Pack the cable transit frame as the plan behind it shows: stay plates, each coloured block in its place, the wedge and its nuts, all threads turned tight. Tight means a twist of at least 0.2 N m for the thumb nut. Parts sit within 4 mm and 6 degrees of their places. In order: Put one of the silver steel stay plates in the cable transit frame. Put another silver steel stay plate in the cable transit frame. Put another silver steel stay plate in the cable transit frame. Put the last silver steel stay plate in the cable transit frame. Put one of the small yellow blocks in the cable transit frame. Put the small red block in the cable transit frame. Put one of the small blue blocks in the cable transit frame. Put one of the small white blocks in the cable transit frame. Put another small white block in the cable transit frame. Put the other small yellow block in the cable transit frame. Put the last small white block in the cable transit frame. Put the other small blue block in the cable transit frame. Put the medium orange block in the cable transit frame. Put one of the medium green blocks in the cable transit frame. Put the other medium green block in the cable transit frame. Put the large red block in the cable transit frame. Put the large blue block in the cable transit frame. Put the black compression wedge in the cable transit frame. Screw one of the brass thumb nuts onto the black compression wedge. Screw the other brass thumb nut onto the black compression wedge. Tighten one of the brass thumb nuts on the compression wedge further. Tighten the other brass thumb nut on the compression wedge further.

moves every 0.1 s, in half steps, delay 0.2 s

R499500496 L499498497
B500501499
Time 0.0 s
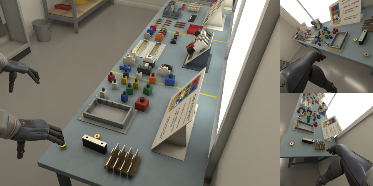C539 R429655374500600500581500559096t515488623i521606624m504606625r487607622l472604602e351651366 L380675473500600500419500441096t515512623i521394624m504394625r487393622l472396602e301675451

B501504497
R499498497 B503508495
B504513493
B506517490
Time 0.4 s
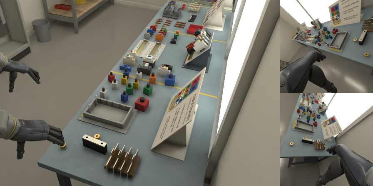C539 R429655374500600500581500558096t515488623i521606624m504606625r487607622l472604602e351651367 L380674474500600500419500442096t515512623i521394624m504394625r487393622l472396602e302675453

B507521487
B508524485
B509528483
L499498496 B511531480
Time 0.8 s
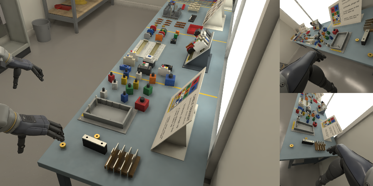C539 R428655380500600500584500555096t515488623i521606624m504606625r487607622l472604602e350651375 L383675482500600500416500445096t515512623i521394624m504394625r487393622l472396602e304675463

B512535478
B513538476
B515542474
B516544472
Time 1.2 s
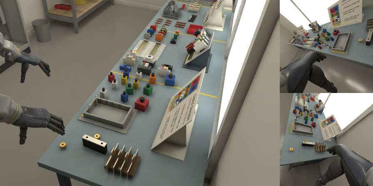C539 R427655389500600500587500549096t515488623i521606624m504606625r487607622l472604602e348651390 L389675493500600500413500451096t515512623i521394624m504394625r487393622l472396602e308675480

B517547470
B518550468
B518553467
B519555466
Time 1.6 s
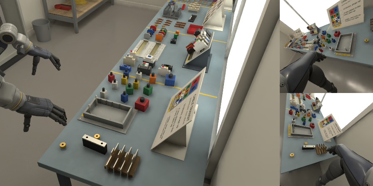C539 R426655401500600500591500541096t515488623i521606624m504606625r487607622l472604602e348651409 L398675509500600500409500459096t515512623i521394624m504394625r487393622l472396602e317675502

B520556465
B521558463
B522560462
B522561461
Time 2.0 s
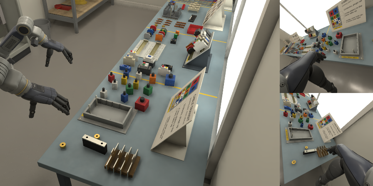C539 R426655417500600500595500531096t515488623i521606624m504606625r487607622l472604602e350651432 L410675526500600500405500469096t515512623i521394624m504394625r487393622l472396602e329675529

B523562461
B523563461
B523564460
B523564459
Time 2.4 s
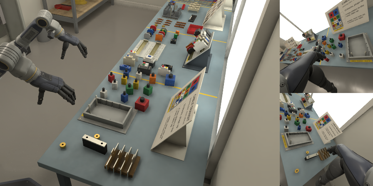C539 R429655433500600500598500519096t515488623i521606624m504606625r487607622l472604602e355651458 L426675544500600500402500481096t515512623i521394624m504394625r487393622l472396602e346675556

B523563460
B523563460
B523563460
B523563460
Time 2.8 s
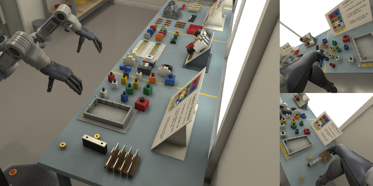C539 R434655449500600500600500507096t515488623i521606624m504606625r487607622l472604602e364651483 L445675559500600500400500493096t515512623i521394624m504394625r487393622l472396602e367675581

B522561462
B521560462
B521558463
B521557464
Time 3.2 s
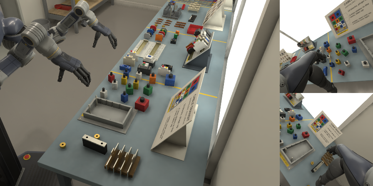C539 R442655466500600500600500493096t515488623i521606624m504606625r487607622l472604602e375651506 L467675574500600500400500507096t515512623i521394624m504394625r487393622l472396602e389675604

B520555466
B519553467
B518550468
B516548470
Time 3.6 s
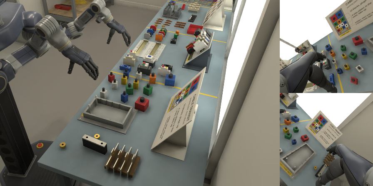C539 R449655478500600500599500483096t515488623i521606624m504606625r487607622l472604602e387651526 L486675583500600500401500517096t515512623i521394624m504394625r487393622l472396602e412675621

B515545472
B515542474
B514538475
B512535477
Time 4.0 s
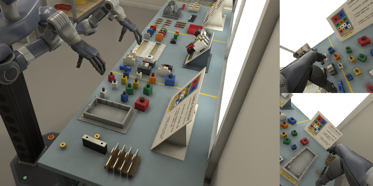C539 R455655487500600500597500476096t515488623i521606624m504606625r487607622l472604602e399651541 L499675588500600500403500524096t515512623i521394624m504394625r487393622l472396602e432675634

B511532480
B510529483
B508525485
B507521487
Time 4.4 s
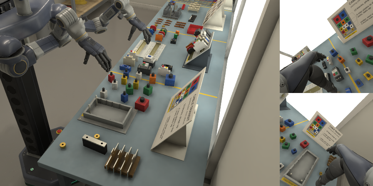C539 R461655494500600500595500469096t515488623i521606624m504606625r487607622l472604602e408651551 L513675592500600500405500531096t515512623i521394624m504394625r487393622l472396602e447675641

B506517489
B504513492
B503509494
hold
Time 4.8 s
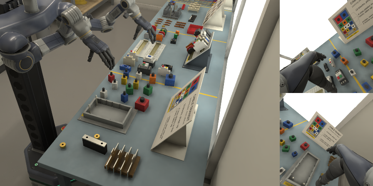C539 R464655497500600500594500466096t515488623i521606624m504606625r487607622l472604602e413651556 L518675593500600500406500534096t515512623i521394624m504394625r487393622l472396602e455675645

B500501499
hold
hold
hold
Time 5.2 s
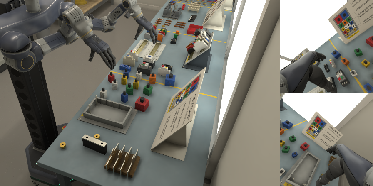C539 R464655497500600500594500466096t515488623i521606624m504606625r487607622l472604602e414651557 L519675593500600500406500534096t515512623i521394624m504394625r487393622l472396602e456675646

hold
hold
hold
hold
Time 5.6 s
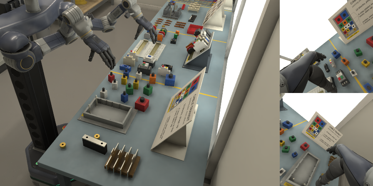C539 R464655497500600500594500466096t515488623i521606624m504606625r487607622l472604602e414651557 L519675593500600500406500534096t515512623i521394624m504394625r487393622l472396602e456675646

R496496499 L496494499
R498484499e500486500 L498484499e500486500
R498470499e500470500 L498468499e500470500
R496456499e503458499 L496454499e503458499
R494450498e503454497 L496448499e504454499
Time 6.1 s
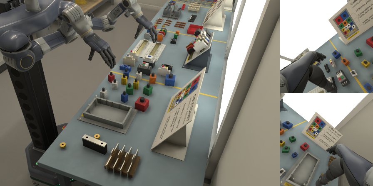C539 R464652497500600500594500466096t515488623i521606624m504606625r487607622l472604602e414648557 L519671594500600500406500534096t515512623i521394624m504394625r487393622l472396602e456672646

R496454499e503458499 L496454499e503458499
R496460499e503462499 L498460499e501462498
R496462499e500462500 L498460499e500462500
R496462499e500462500 L496462499e500462500
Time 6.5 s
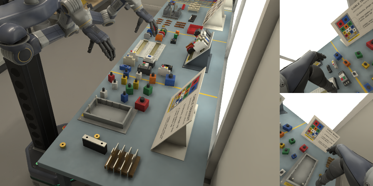C539 R464641497500600500594500466096t515488623i521606624m504606625r487607622l472604602e414638556 L519660594500600500406500534096t515512623i521394624m504394625r487393622l472396602e457662646

R496462499e500464500 L496462499e500464500
R496466499e500466500 L496466499e499468497
R497478497e497476501 L497476497e496476499
hold
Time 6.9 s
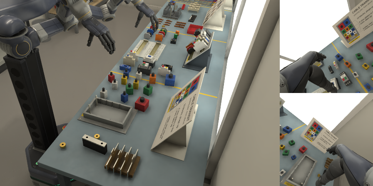C539 R464634497500600500594500466096t515488623i521606624m504606625r487607622l472604602e414630556 L519653594500600500406500534096t515512623i521394624m504394625r487393622l472396602e457654646

R498500499 L498498499
hold
hold
hold
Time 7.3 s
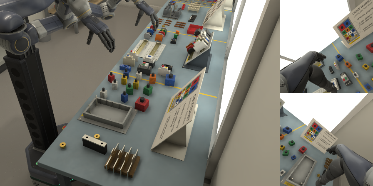C539 R464633497500600500594500466096t515488623i521606624m504606625r487607622l472604602e414629557 L519652594500600500406500534096t515512623i521394624m504394625r487393622l472396602e456653646

hold
Ri501500500r500494501l500499500
Ri502500500m501500500r500467498l502482507 L496498499
Rm502500500r502438474l505451500
Rm502500500r502445453l507438474
Ri501500500r503470452l505457455
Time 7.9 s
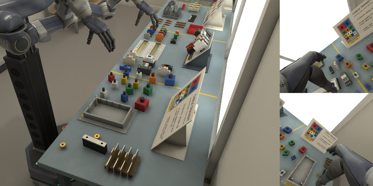C539 R464633497500600500594500466096t515488623i522605624m504606625r487584622l473593607e414629557 L519652593500600500406500534096t515512623i521394624m504394625r487393622l472396602e456653646

Rl503485459
Rl500499480
Rl501500494
Rr500500498
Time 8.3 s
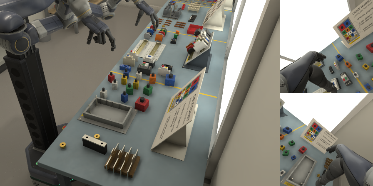C539 R464633497500600500594500466096t515488623i524605624m506606625r490540571l479539564e414629557 L519652593500600500406500534096t515512623i521394624m504394625r487393622l472396602e456653646

Rl500501499 Li501500500r500507501l500501501
Rr500500498 Li502500500m501500500r500533498l502518507
Rr500500498 Li502500500m502500500r501561474l505549500
Lr502555453l507562474
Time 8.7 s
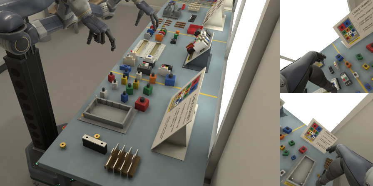C539 R464633497500600500594500466096t515488623i524605624m506606625r490540568l478539560e414629557 L519652593500600500406500534096t515512623i522395624m504394625r487405623l472400605e456653646

Rr500501499 Lr500530451l504543454
Rr500501499 Lr501507470l502516461
Lr501501489l500501483
Lr500499497
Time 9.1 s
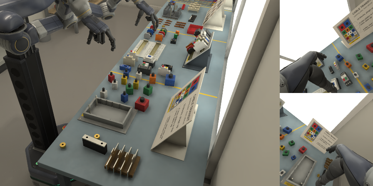C539 R464633497500600500594500466096t515488623i524605624m506606625r490540567l478539560e414629557 L519652593500600500406500534096t515512623i523394624m506394625r489460570l478462567e456653646

R500504489t500507501i500489501m500492500e499496502 L494504493500502500500t500493501i501511501m500508500r500500498l501499496
R508516473t500512501i500485501m500488500e503484497 L486520480500506500500t500488501i501515501m500512500
R518532451t500512501i500487500m500488500e514482490 L474538465500510500500t500488501i500513500m500512500
R529546432t500513500i500489500m500488500e534494476 L467554450500516500500t500487500i500511500m500512500l500500499
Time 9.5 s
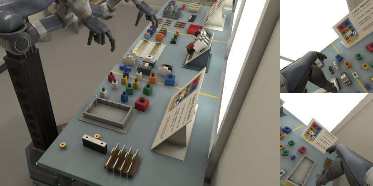C539 R465634495500600500594500466088t515494624i524595626m506599625r490540566l478539560e414627556 L518654592500600500407500536088t515506624i524405626m506401625r490460566l479461561e456654645

R533554421t500512500i500488500m500488500 L462564441500520500500t500488500i500512500m500512500
R535556417t500513500i500488500m500488500 L461568439500520500500t500487500i500512500m500512500
R535556417t500512500i500488500m500488500 L461568439500520500500t500488500i500512500m500512500
R533556416t500511500i500488500m500488500e555528441 L458568440500520500500t500489500i500505500m500512500e476546483
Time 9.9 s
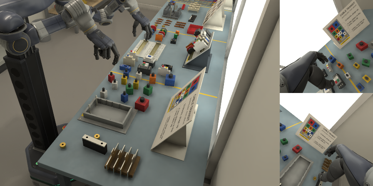C539 R473646478499600500594501466057t515510624i524580625m506584625r490540566l478539560e424627549 L511668580500600500412500548057t515490624i524420625m506416625r490460566l479461560e452665642

R533556416t500510500i500488500m500488500e552528438 L458568440500520500500t500491500i500505500m500505500e475544482
R535556417t500509500i500489500m500488500 L458568440500520500500t500498500i500504500m500505500e473546480
R534556419t500510500i500494500m500489500 L458568440498520499500t500497500e474544478
R534556419t500509500i500496500m500495500 L460568441498520499500t500494499i500503499m500505499
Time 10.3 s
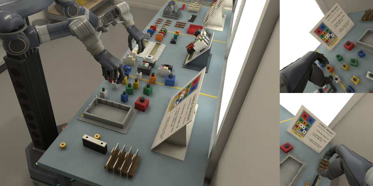C539 R481658460499600500594501466030t515523624i524565626m506569626r490540566l478539560e435631535 L502684567499600500421499561038t515479624i524428625m506426625r490460566l479461560e447675638

R536556419t500504500m500497500 L460568441501518498500t500498500i500501500m501501500
R537556418499502497500t500500499 L460566441501518498500t500494499i500503500m500504499r500499499l500500499
R535554417t500505499i500497499m500496499r500500499l501500499 L464560446500518500500t500501500i500499500m500499500r500499500l501500500
R535554417t500502500i500500499m500499500r501500500l501500500e521518420 L471548457500514500500i500499500
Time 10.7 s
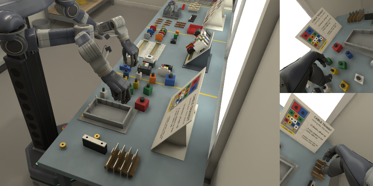C539 R489671442500600500594501465018t515530624i524562626m506563626r490540566l478539560e443636519 L494699554500600500431500572031t515476624i524430625m506430625r490460566l478461560e441684632

R536558419t500503499i500498499m500498499l501500499e516516421 L481530472500510500500r500500501
R534562425t500499500i500502500m500501500l500499500e510524421 L490512488
R529570432i500501501r499500500e504530425
R526580441t500499501r499500500e499530434
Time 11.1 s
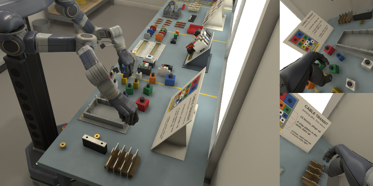C539 R497684425500600501594500465013t515533623i524560625m506561625r491540566l479539559e446641502 L489706547500600500437500577032t515476624i524430625m506429625r490460566l479461560e439688629

R521588454
R516594468
R509592482
R503574492
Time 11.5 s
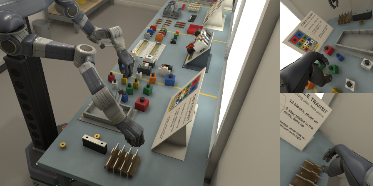C539 R502704414500600501594500465015t515532624i524562626m506562625r490540566l479539560e445648490 L489706547500600500436500577032t515477624i524430625m506429625r490460566l479461560e439688629

R500548500e495516490
R499520502e499504496
hold
R497498501
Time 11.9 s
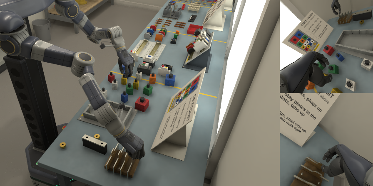C539 R503715412500600500594500465015t515532624i524562626m506562625r490540566l479539560e443653487 L489706547500600500436500577032t515477624i524430625m506429625r490460566l479461560e439688629

hold
R497500501
hold
R497498503 L497500501
R495498502
hold
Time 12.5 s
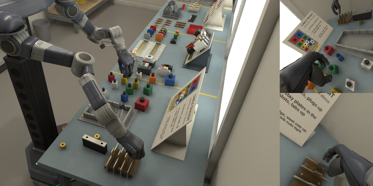C539 R503715413500600500594500465015t515532624i524562626m506562625r490540566l479539560e443653487 L489706547500600500436500577032t515477624i524430625m506429625r490460566l479461560e439688629

hold
hold
R498514499t500505500i500494500m500496500
R499528502
R500532500t500505500i500494500m500495500
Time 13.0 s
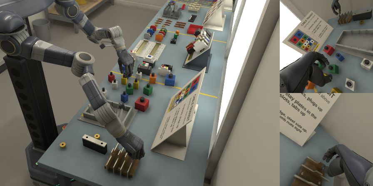C539 R503715413500600500594500465015t515532624i524561626m506562625r490540566l479539560e443654487 L489706547500600500436500577032t515477624i524430625m506429625r490460566l479461560e439688629

R501528498500502500500t500505500i500494500m500495500
R500516500t500505500i500494500m500495500
R498504499t500503500i500497499m500495500
Rt500503499i499496499m500500499
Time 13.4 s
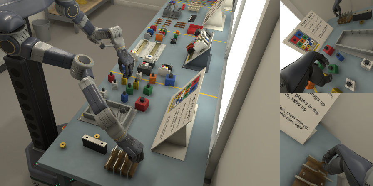C539 R503722413500600500593500464002t515538625i524554626m506555625r490540566l479539560e442657486 L489706547500600500436500577032t515477624i524430625m506429625r490460566l479461560e439688629

Rt500508497i498495498m500499498r500500499l500501499
Rt501513495i499495498m500498498r500500497l501500497
Rm500497499l501501497
Rr500500497
